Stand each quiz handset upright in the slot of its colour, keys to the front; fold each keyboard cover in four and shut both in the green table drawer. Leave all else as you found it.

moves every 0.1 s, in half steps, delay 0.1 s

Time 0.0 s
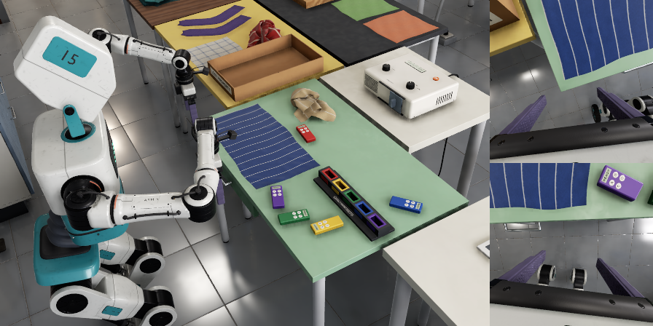C540 R446806580500600500528500404128e445746505 L418804686500600500528500404128e347714688

hold
R500496500 L500496500
R500486500e500486500 L500486500e500486500
R500472500e500470500 L500472500e500470500
R500458500e500460500 L500460500e500460500
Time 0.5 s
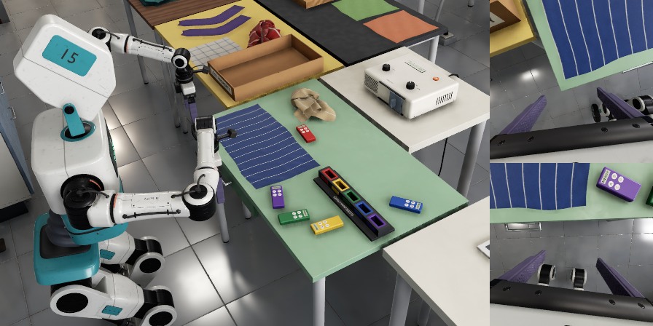C540 R446803580500600500528500404128e445745505 L418801686500600500528500404128e346712688

R500450500e500456500 L500450500e498456499
R500450500e500454500 L500450500e498456499
R500454500e500456500 L500454500e500458500
R500460500e500458500 L500458500e500458500
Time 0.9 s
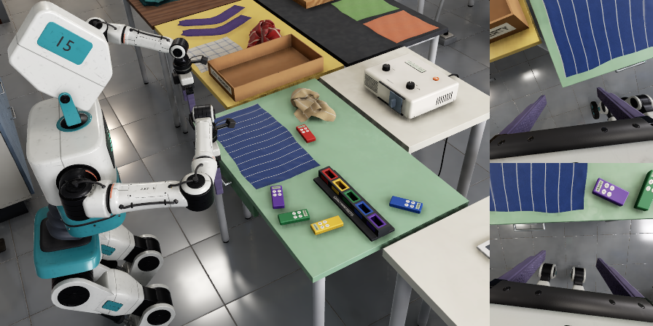C540 R446793580500600500528500404128e445736505 L418791686500600500528500404128e346703688

R500462500e500460500 L500460500e500458500
R500458500e500458500 L500458500e500458500
R500458500e500458500 L500460500e500458500
R500460500e500458500 L500460500e500458500
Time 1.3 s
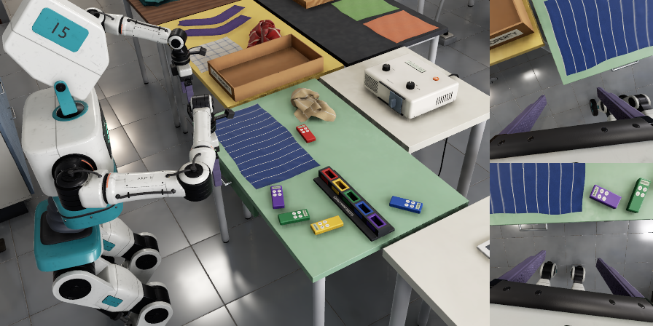C540 R446784580500600500528500404128e445727505 L418781686500600500528500404128e346694688

R500460500e500460500 L500460500e500458500
R500458500e500458500 L500458500e500458500
R500462500e500460500 L500462500e502460501
R500474500e500466500 L500474500e504464502
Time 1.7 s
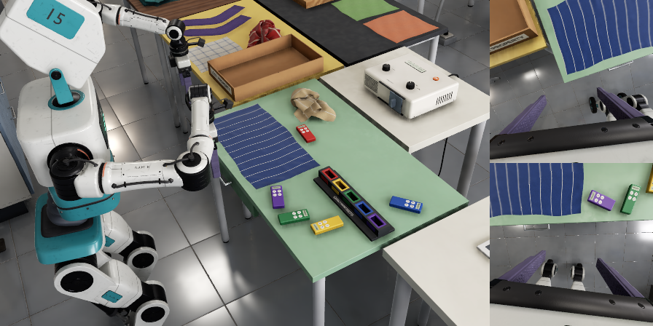C540 R446775580500600500528500404128e445717505 L418772686500600500528500404128e346685688

R500488500 L500488500
hold
hold
hold
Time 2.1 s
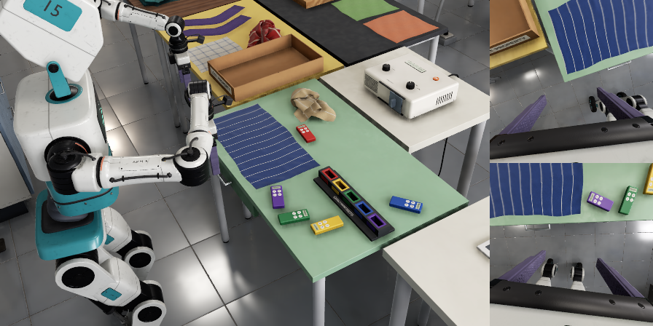C540 R446773580500600500528500404128e445713505 L418770686500600500528500404128e347680688

hold
hold
E493510
E482526
E474537
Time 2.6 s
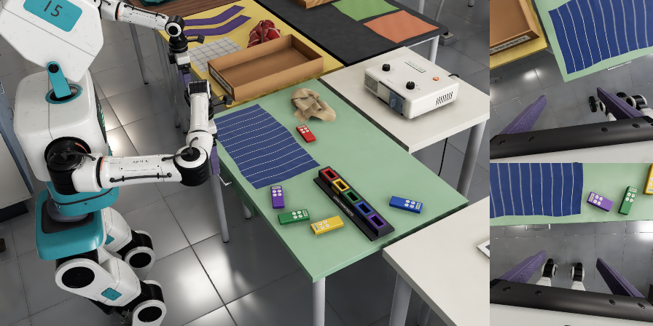C540 R446772580500600500528500404128e445713505 L418770686500600500528500404128e346680688

E478531
hold
hold
hold
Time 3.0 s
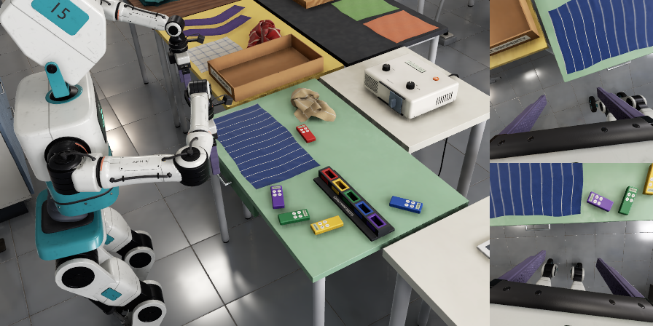C540 R446772580500600500528500404128e445713505 L418770686500600500528500404128e346680688

hold
hold
hold
R498502449500500500487
R499502398500500500474
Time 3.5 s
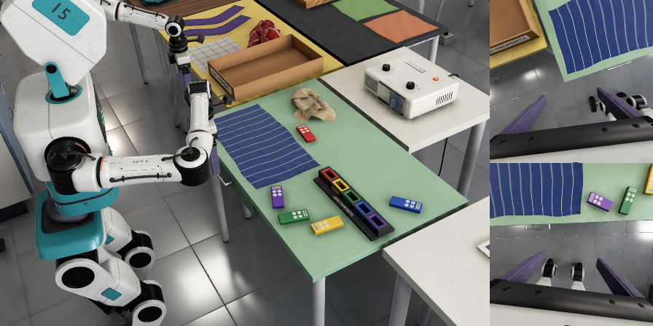C540 R446772579500600500528500404128e445713505 L418770686500600500528500404128e346680688

R500502375
R497504376499500502460
R496504378
R499504377498500501464
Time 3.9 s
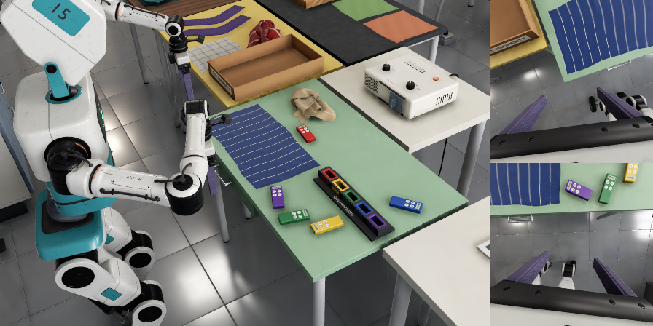C540 R446773553500600501528501404101e442714481 L418770686500600500528500404128e346680688

R499502377
R497502378498500499487
R496504378
R498504387
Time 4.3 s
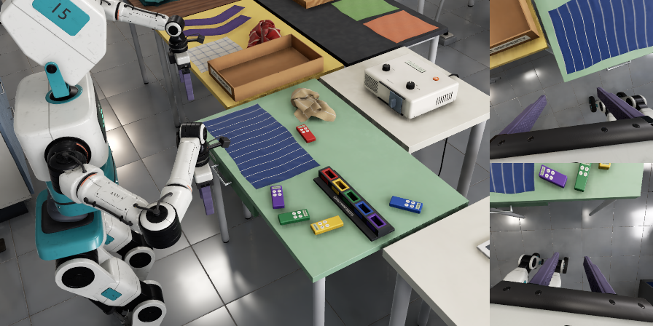C540 R445773526501600500528500404063e431714456 L418770686500600500528500404128e346680688

R498502429499500502500
R499500475
hold
hold
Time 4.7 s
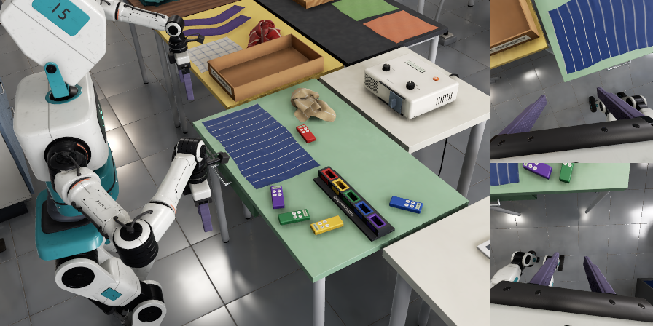C540 R445774514500600501528501404063e419713443 L418770686500600500528500404128e346680688

hold
hold
hold
L497500503
L494498507500498500500
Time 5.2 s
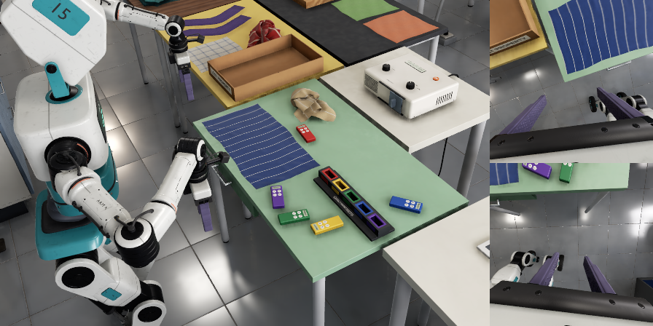C540 R445774514500600500528500404063e419713443 L418770686500600500528500404128e346680688

L488496511502494501500
L485494516502494501500e485494500
L480492519502492501500e479494500
L475492520502490499500e475496501
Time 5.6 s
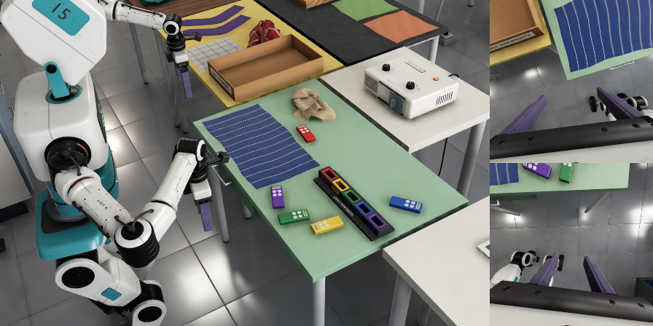C540 R445774514500600500528500404063e419713443 L415769689500600501531501405128e344680689

L470494523502490501500e470498502
L468494524502488501500e468500503
L464494525500486500500e464500502
L460496522500486500500e460506503
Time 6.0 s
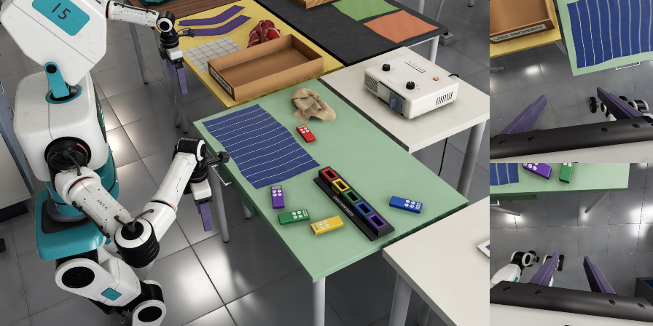C540 R445774514500600500528500404063e419712443 L409767694500600502540502408128e337680689

L459500517500486500500e460510503
L458502515498484501500e460512503
L460506509496484501500e460516503
L462510503496486501500e460522503
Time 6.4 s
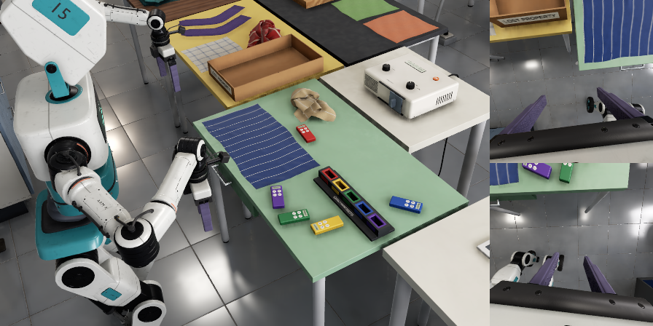C540 R445774514500600500528500404063e419712443 L400767697501600501550500413128e328682690

L464514496494486500500e462524501
L469518487492488500500e464530502
L472522481492490500500e470536504
L479524473491490502500e474542505
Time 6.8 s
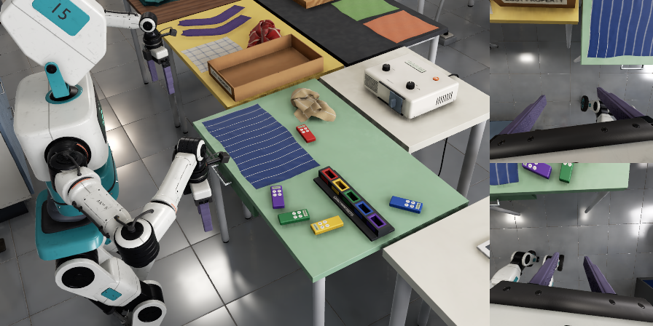C540 R445774514500600500528500404063e419713443 L393771696502600496558495419128e319688690

L487524465489492501500e480544504
L494524458490496499500e484546504
L499524454490500499500e494546505
L507522448490502499500e500548506
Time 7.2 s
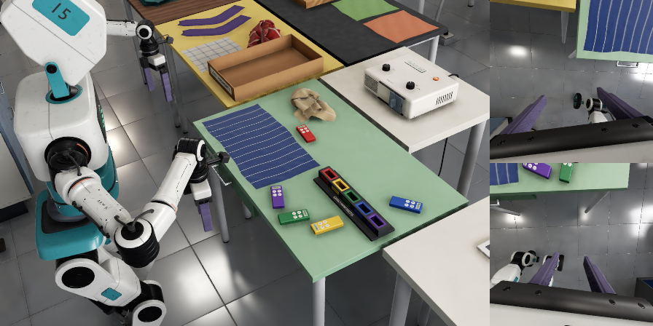C540 R445774514500600500528500404063e419713443 L390776688503599488562489422128e315697691

L512520445490504499500e508544507
L517514442492506500500
L520512441494508500500
L523508442494510498500e529540507
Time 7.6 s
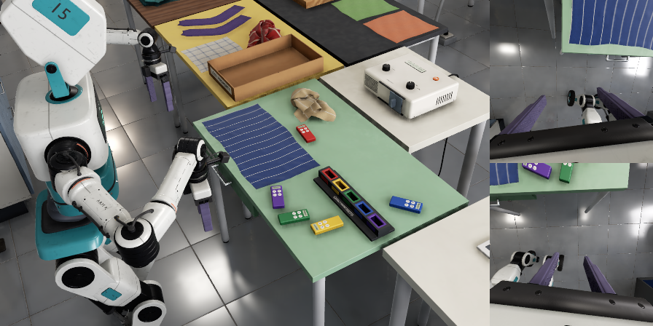C540 R445774514500600500528500404063e419713443 L393780675502598482559484421128e316706692

Re502496501 L523504442496512499500e532528505
L525500445498512499500e538518507
L524496449501514498500e538514505
L522494454502514499500e541512504
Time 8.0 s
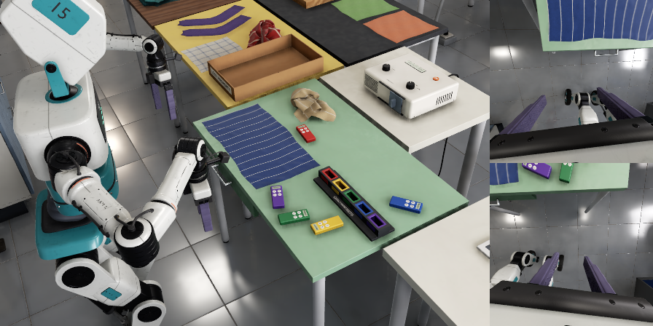C540 R445774514500600500528500404063e419712443 L398781663501598480552482416128e323713693

L519492458504514499500e541504504
L517490463506514500500e539500503
L515490469509514498500e539494501
L512490472509512498500e533492501
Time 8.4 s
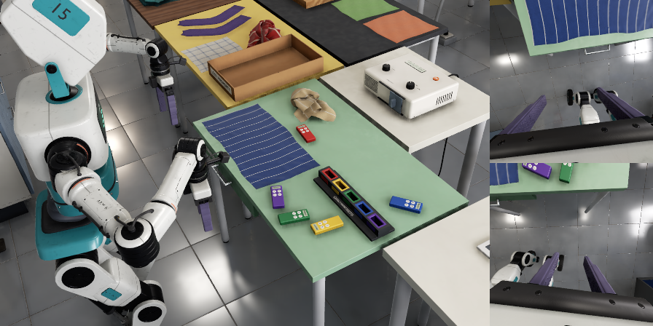C540 R445774514500600500528500404063e419713443 L402779654499599484542486411128e332715694

L511488478509512498500e534490499
L509488484509512498500e530492498
L508490486509510498500e530484498
L507490490509508498500e523486499
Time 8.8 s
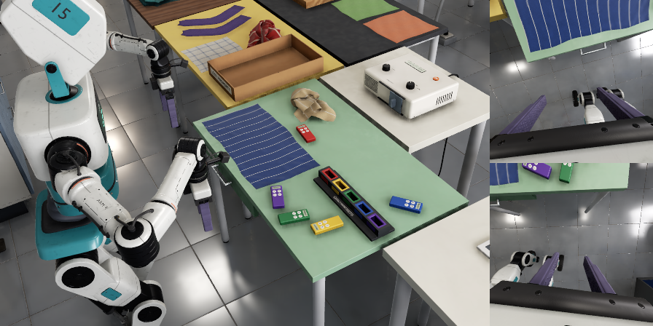C540 R445774514500600500528500404063e419712443 L404776650499600491534492406128e339713694

L506490493508506500500e523486499
L504492495506506500500e520484497
L503494497506504500500
L502494499506504500500
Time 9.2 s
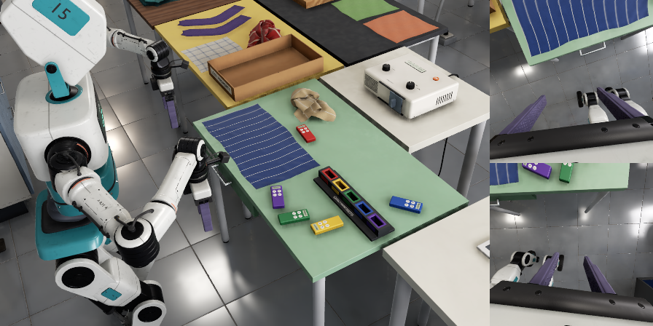C540 R445774514500600500528500404063e419712443 L406775648500600497529498404128e344709694

hold
L502498499
L501500498501500498500
hold
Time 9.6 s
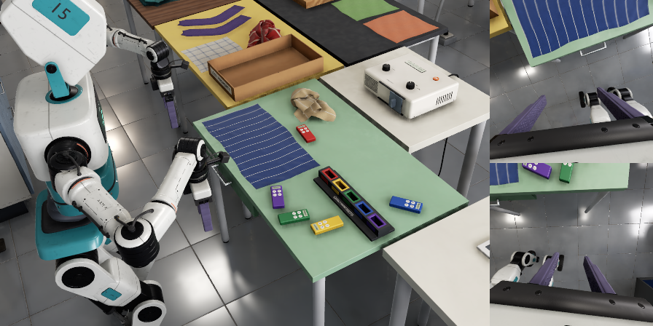C540 R445774514500600500528500404063e419712443 L406774648500600500528500404128e346709693

L500500500500500500500
hold
hold
B501500494
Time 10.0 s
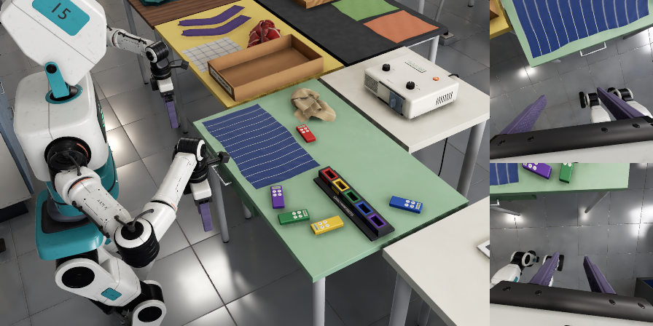C540 R445774514500600500528500404063e419712443 L406774648500600500528500404128e346709693

B502500483
B503500471
R501500498 B505500459
R499500498 L500500498 B506500449
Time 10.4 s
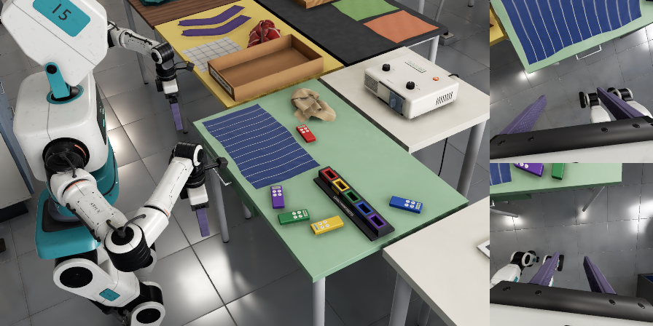C540 R443774507500600500522500402063e415712440 L413774644500600500522500402128e353709693

L502500498 B507499441
B508499434
B508500428
B508500425
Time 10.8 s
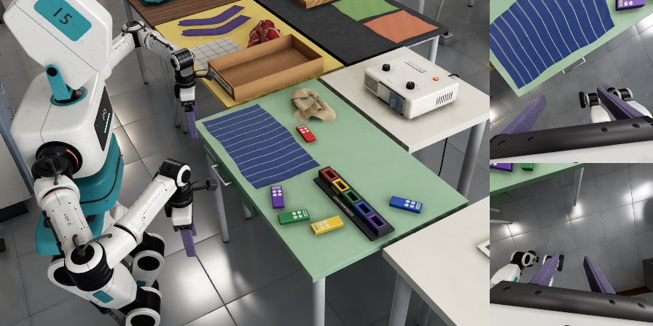C540 R435774489500600500503500400063e396712429 L431774629500600500503500400128e380709689

L500500500 B509499423
B509499424
R500502498 B509499426
B508500430
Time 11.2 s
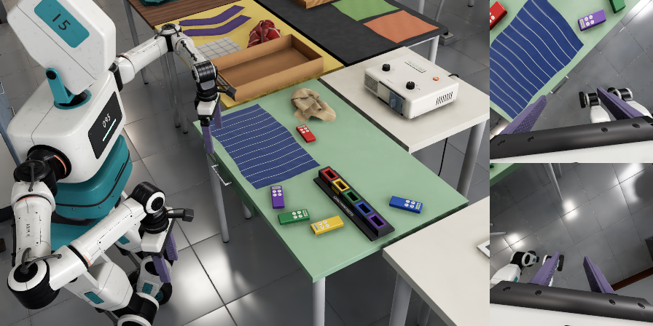C540 R421774469500600500480500402063e369712419 L450774606500600500480500402128e414709676

B507500436
B506500445
B506499454
B505500464
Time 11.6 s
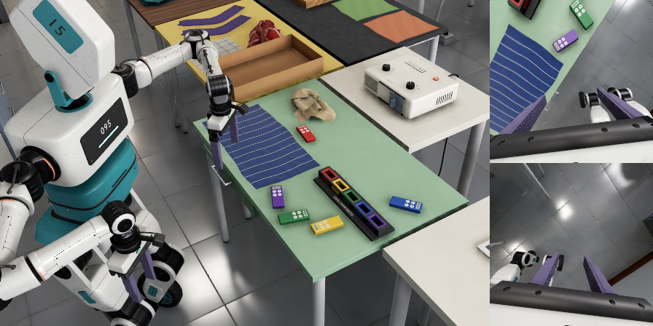C540 R407774456500600500462500407063e345712417 L460774586500600500462500407128e439709660

R503500501 B503500476
L499500503 B501500488
R501498502 B503500499
L499500503 B512500510
